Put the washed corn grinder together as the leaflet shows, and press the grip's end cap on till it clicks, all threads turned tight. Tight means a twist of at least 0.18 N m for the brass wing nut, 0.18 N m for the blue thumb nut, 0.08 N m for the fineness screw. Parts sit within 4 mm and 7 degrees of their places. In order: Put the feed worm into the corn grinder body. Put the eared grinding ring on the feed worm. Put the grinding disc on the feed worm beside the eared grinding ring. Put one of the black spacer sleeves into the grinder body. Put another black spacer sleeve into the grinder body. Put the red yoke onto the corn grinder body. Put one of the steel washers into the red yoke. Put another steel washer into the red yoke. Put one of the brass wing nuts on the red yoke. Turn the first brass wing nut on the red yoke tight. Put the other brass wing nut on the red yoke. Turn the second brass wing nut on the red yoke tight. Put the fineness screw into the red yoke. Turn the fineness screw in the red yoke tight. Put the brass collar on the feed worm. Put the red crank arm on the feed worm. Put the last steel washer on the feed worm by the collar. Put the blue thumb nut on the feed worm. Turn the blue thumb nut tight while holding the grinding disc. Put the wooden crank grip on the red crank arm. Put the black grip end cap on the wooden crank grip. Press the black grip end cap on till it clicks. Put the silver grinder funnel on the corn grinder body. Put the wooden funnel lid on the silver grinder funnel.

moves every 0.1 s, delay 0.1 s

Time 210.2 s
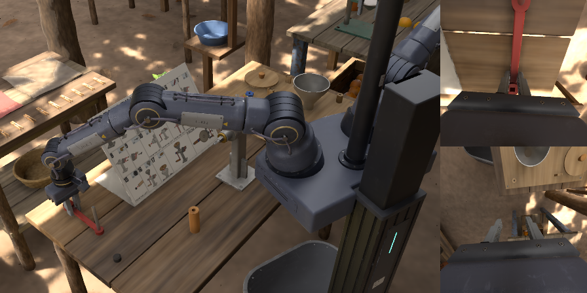C540 R630683645500600500422500563052e680637586 L387767486500600500435500424016e455669485

hold
hold
hold
hold
hold
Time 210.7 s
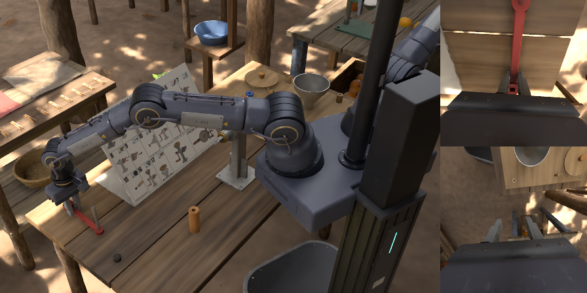C540 R630683645500600500422500563052e680637586 L387767486500600500435500424016e455669485

hold
hold
L501487500
L503474500
L510466500503504497500
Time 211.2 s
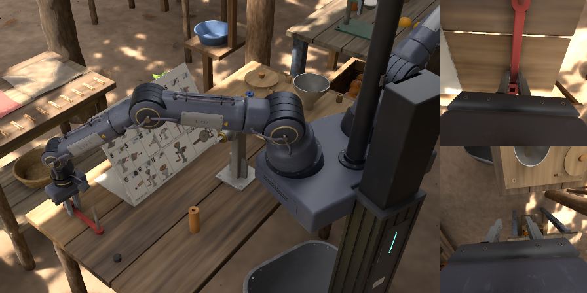C540 R630683645500600500422500563052e680638586 L387766486500600501435500424016e455668485

L521467501507509494500e507473484
L536468501512515492500
L549469502517519490500
L553474503520521489500
L551478504522521490500
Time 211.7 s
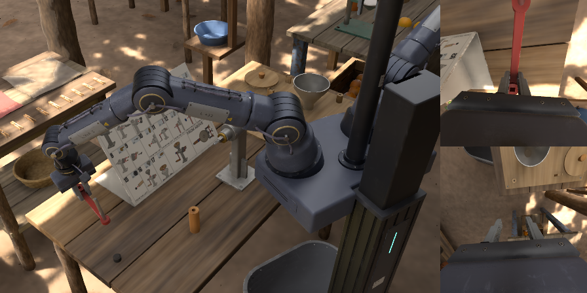C540 R630683645500600500422500563052e680638586 L401750487511598516422519440016e460650475

L548482504523521491500
L546483503524520493500
L545484502525519494500
L545484502526519495500
L543484502527517497500e508505473
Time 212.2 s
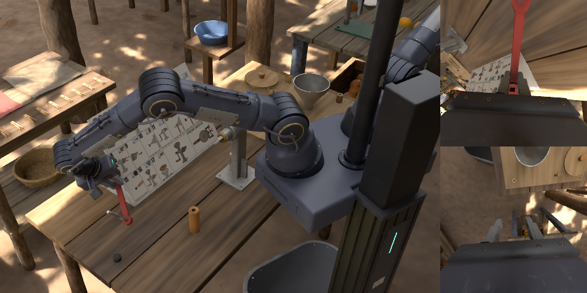C540 R630683645500600500422500563052e680638586 L428739489538579549412547492016e468644458

L544484502528515498500e509506472
L545484501528514499500e509507474
L546484501529513499500
L547484501530511500500
L548483502530509501500
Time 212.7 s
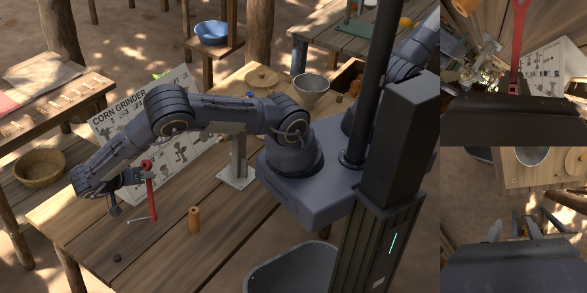C540 R630683645500600500422500563052e680638586 L449732491554550568416542535016e472646447

L553482502530508502500
L556482503529506502500e516507475
L559483507527504502500e516507476
L559485511524503502500e515506480
L546489515516501501500e509504487
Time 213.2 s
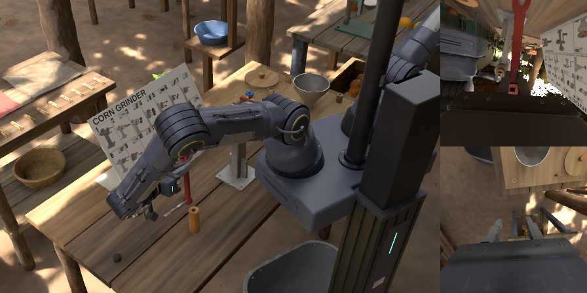C540 R630683645500600500422500563052e680638586 L477723493561512578421511560016e480650434

L530494516509501500500
L514498511
L505500504501500500500
hold
hold
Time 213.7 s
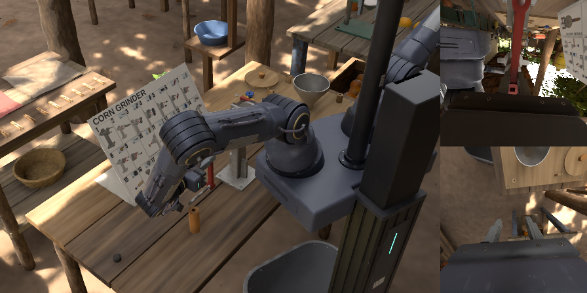C540 R630683645500600500422500563052e680638586 L491721499563500578422500563016e482651431

hold
hold
hold
hold
hold
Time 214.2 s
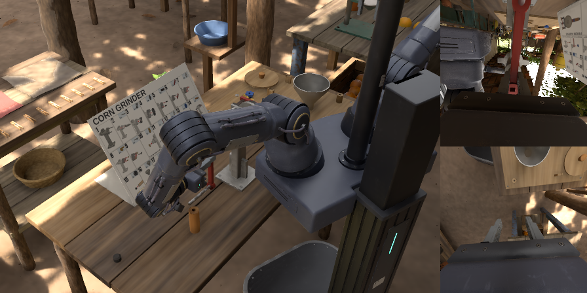C540 R630683645500600500422500563052e680638586 L491721499562500578422500562016e482651431

hold
L501499501
L503499502
L506499506
L508499509
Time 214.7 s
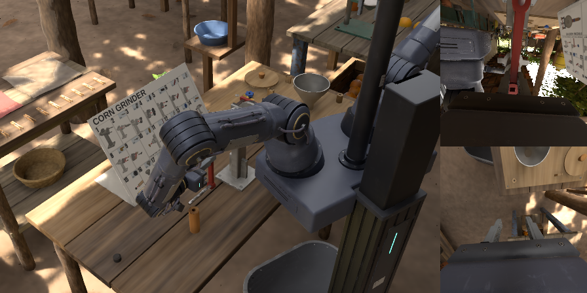C540 R630683645500600500422500563052e680638586 L492721500562500578422500562016e482651431

L510499511
L510499511
L509499510
L508499509
hold
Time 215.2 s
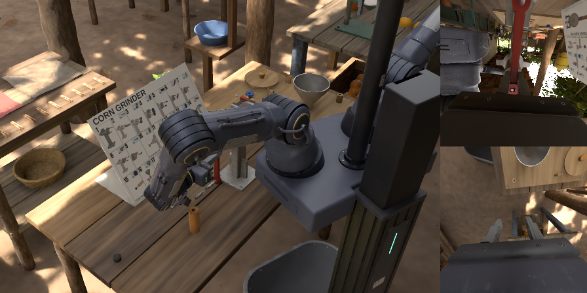C540 R630683645500600500422500563052e680638586 L496721506562500578422500562016e481651432

L502499501
hold
hold
hold
hold
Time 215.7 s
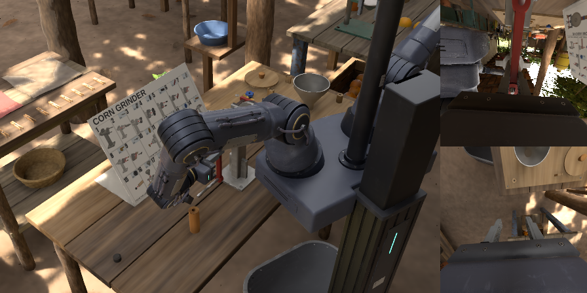C540 R630683645500600500422500563052e680638586 L497721507562500578422500562016e481651432

hold
hold
L501499500
L504499503
L506499506
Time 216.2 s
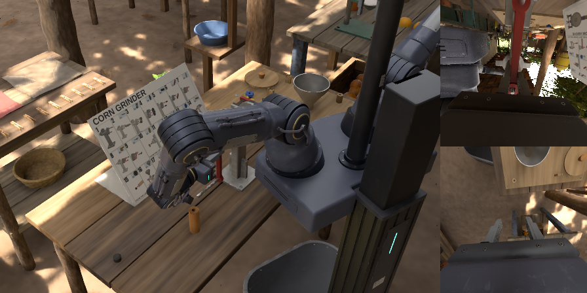C540 R630683645500600500422500563052e680638586 L498721507562500578422500562016e481651432

L505499505
L502499502
hold
hold
L501499501500500501512
hold
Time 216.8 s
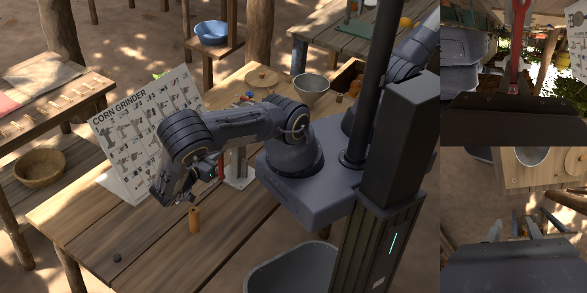C540 R630683645500600500422500563052e680638586 L499721509562500578422500562016e481651432

hold
hold
hold
hold
L496500493e503501497
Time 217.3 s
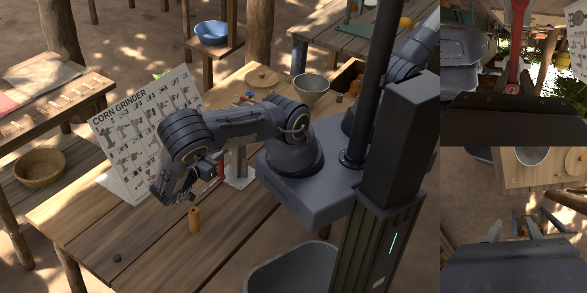C540 R630683645500600500422500563052e680638586 L499721509562500578422499562028e481651432

L489500484e504500496
L482500478500500501500e504499496
L479500476500500503500
L479500485500500507500
L481501501500501511500
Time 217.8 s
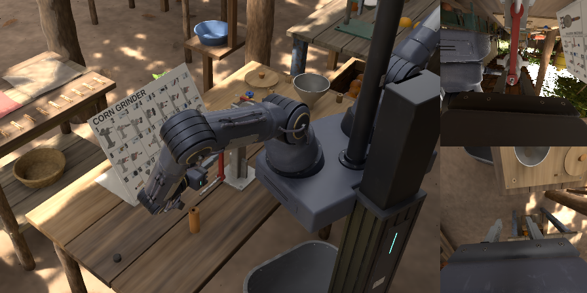C540 R630683645500600500422500563052e680638586 L491721500562503578422497562028e483650431

L485500521501501515500
L488500539501502520500
L492499553501504525500e492486518
L497499559501505528500e492484521
L502498561500506529500e491483525
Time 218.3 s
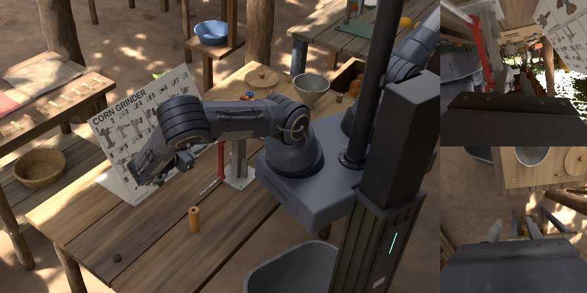C540 R630683645500600500422500563052e680638586 L484721518561524575431469566028e480645437

L505498562500507529500
L507499562500509528500
L508499560499511528500
L509499559499512528500
L511499559499514527500
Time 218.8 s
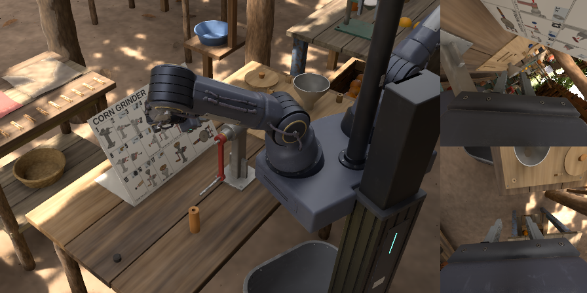C540 R630683645500600500422500563052e680638586 L487721552553555565468442575028e473637455

L512500558498515526500
L513500557497516525500
L514500556497517524500e506486567
L514501555496518523500e510491567
L516503555495519522500
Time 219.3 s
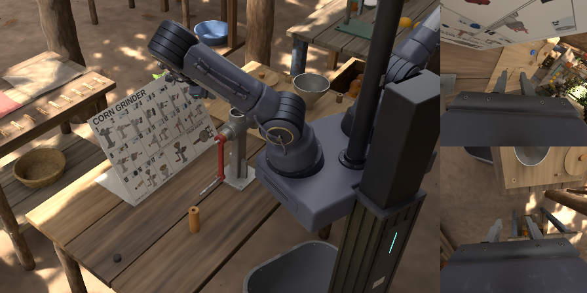C540 R630683645500600500422500563052e680638586 L493721582539579548519442580028e471629488

L518504557494520521500
L519505556494521520500
L520507556493521519500
L521511556492521518500
L522515555491521516500
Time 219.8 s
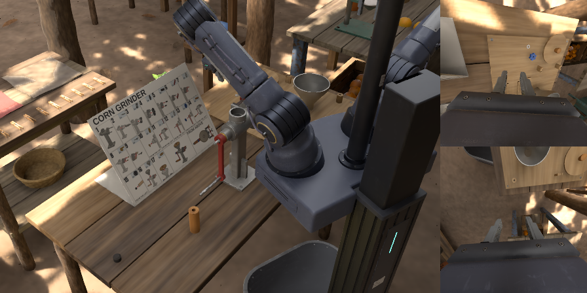C540 R630683645500600500422500563052e680638586 L502725613521594525565467569028e482630526

L523520551491521514500
L522526545492518511500
L520532538493516509500
L516540529493514507500
L512544519494511505500
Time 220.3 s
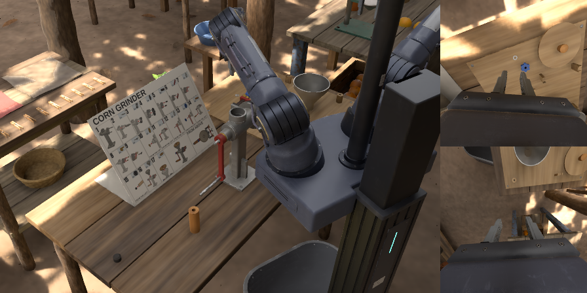C540 R630683645500600500422500563052e680637586 L514740640503600504590495543028e508658563

L506540508497507503500
L502529501499504502500
L500514499
hold
hold
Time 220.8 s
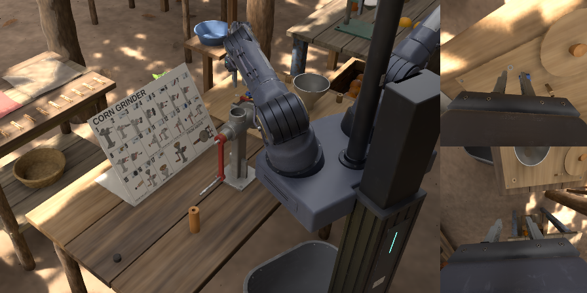C540 R630683645500600500422500563052e680637586 L516754642500600500593500536028e514671567

hold
hold
L500499498
L500499497
hold
L499499498
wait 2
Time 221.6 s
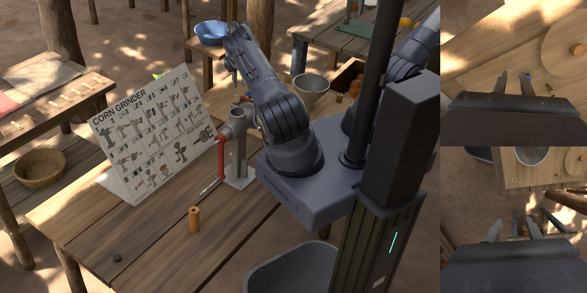C540 R630683645500600500422500563052e680637586 L516754642500600500593500537028e514670567

L497506497
L495514496
L495519497
L497520498
L498517498
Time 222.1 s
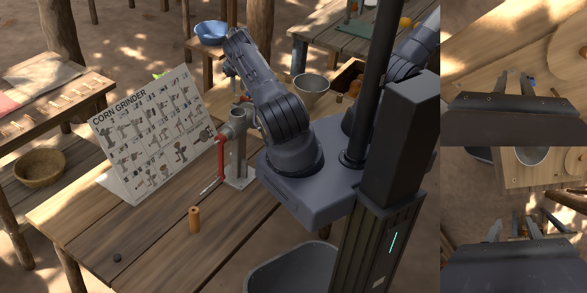C540 R630683645500600500422500563052e680637586 L514760642500600500593500537028e513673567

L499515498
L500508499
L500502498
hold
L500500498500500500472
hold
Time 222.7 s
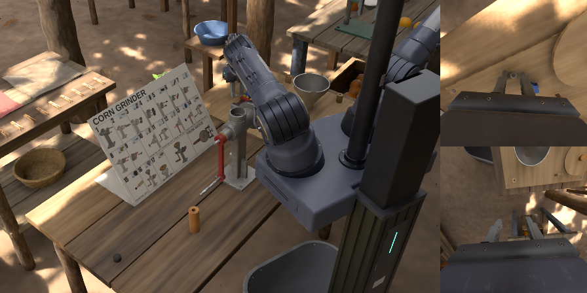C540 R630683645500600500422500563052e680637586 L514765641500600500593500537028e514678568

hold
hold
hold
hold
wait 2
L500488498
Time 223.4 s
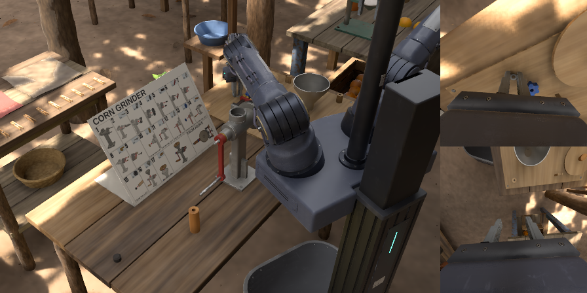C540 R630683645500600500422500563052e680637586 L514765641500600500593500536014e514678568

L500474498500499500500
L500460494502497498500e484467492
L500454487503494497500
L497455476505491495500
L495463465506488493500
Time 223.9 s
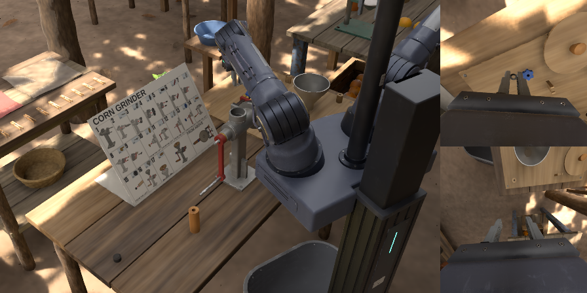C540 R630683645500600500422500563052e680637586 L514748638502600504591496542014e508663564

L491469453507485491500
L489474445508483489500
L487479441509481487500
L486483442508480485500
L484485441508479484500
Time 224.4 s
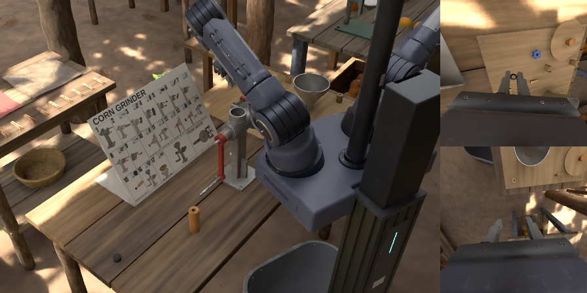C540 R630683645500600500422500563052e680637586 L509734612517596522571473565014e489635538

L483487440507479482500
L483488441507480481500
L483489444506481481500
L483489443505481479500e483503427
L484490445505482478500e493502432
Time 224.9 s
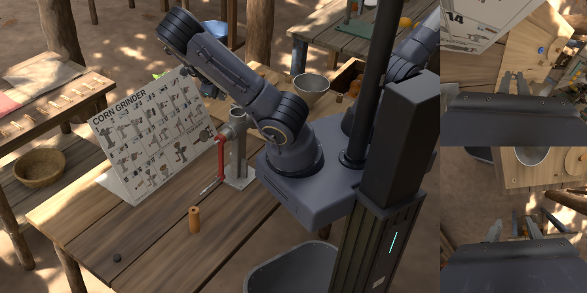C540 R630683645500600500422500563052e680637586 L500727581534583544529446579014e475626500

L484490445504483478500e500502437
L483490443504483476500e505504438
L483489441503484474500e508507442
L483489441503485473500
L484490440502486473500
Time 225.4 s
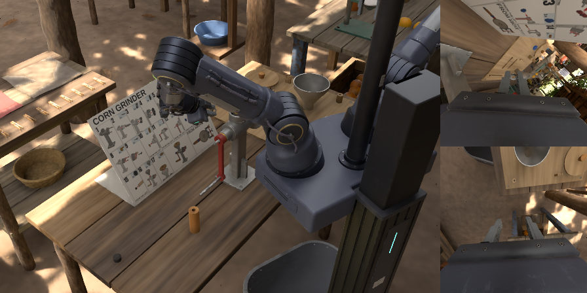C540 R630683645500600500422500563052e680638586 L491721551549561562478440577014e476628466

L484491439501488472500
L485491438500490471500
L487491437500491470500
L490491436500492470500
L493492436499494470500
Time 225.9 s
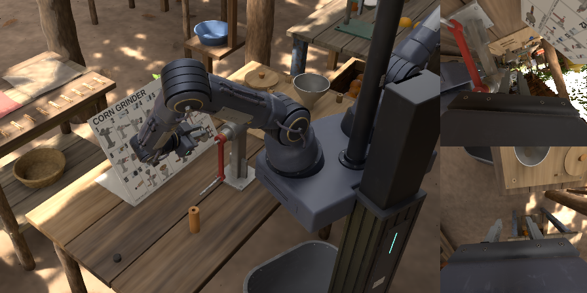C540 R630683645500600500422500563052e680638586 L483716519558531575436461566014e481631448

L499494443499497472500e500521479
L505496452499498475500
L512498469499499480500
L517499486499500486500
L520499503500501490500
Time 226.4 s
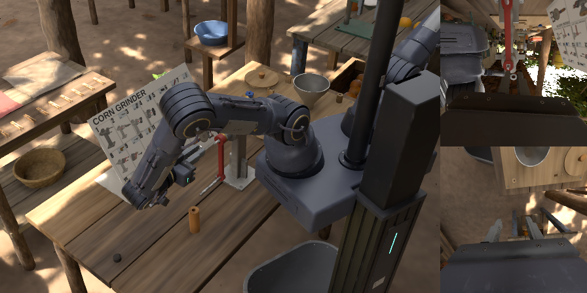C540 R630683645500600500422500563052e680638586 L485713495561505579421494561014e482640439

L518500512500501494500
L512500511500501497500
L505500504
hold
hold
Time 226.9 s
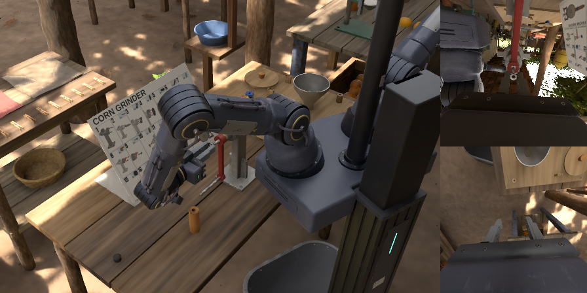C540 R630683645500600500422500563052e680638586 L491713499562501578422500562014e481641439

hold
hold
L501500500
hold
L501500500
L501500500
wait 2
L502502500
L503504501
L504503503
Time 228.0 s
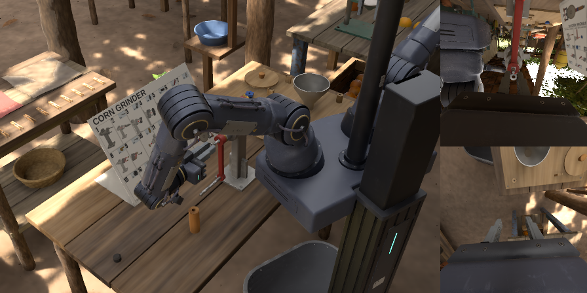C540 R630683645500600500422500563052e680638586 L492714500562501578422500562014e481642439

L505501505
L504500504
L502499502
hold
hold
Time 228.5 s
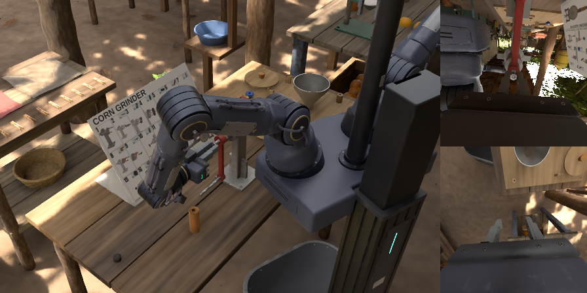C540 R630683645500600500422500563052e680638586 L493715501562501578422500562014e481642439

L501500500
L502500501
L503499502
L503499502
hold
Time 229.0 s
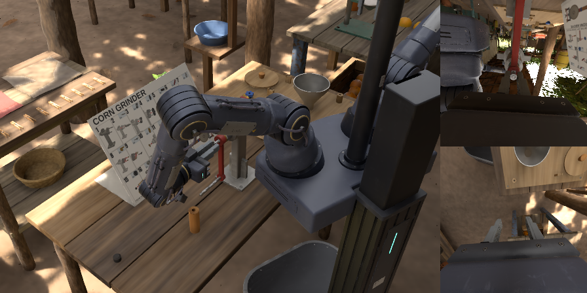C540 R630683645500600500422500563052e680638586 L494714502562501578422500562014e481641439

L501500500
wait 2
L503499503
L506499506
L507500507
L506500506
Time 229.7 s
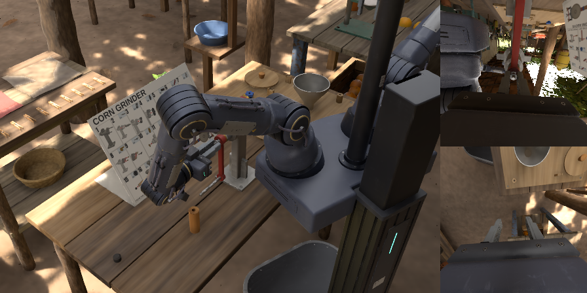C540 R630683645500600500422500563052e680638586 L495714504562501578422500562014e480641440

hold
hold
hold
hold
L501499500500499500514
hold
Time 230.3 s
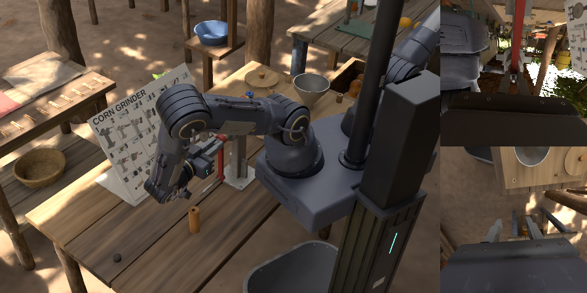C540 R630683645500600500422500563052e680638586 L497715506562501578422500562014e480641440

hold
hold
hold
L501500500
L500500499
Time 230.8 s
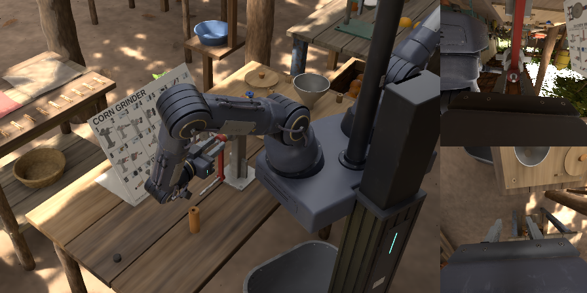C540 R630683645500600500422500563052e680638586 L497714506562501579421500562028e480641440

L493500490e502502496
L484499479e503502494
L476497472500500502500e504499496
L473494474499501504515e504496499
L477489487499501508500
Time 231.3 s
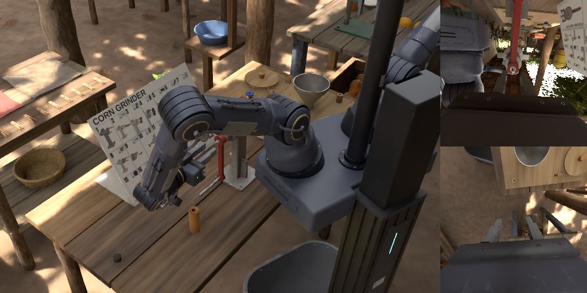C540 R630683645500600500422500563052e680638586 L489714497562502579421498562028e481641438

L482484504500501512500
L489479525500501518500
L495478541499502523500
L501481552498505527500
L506486558498507530500
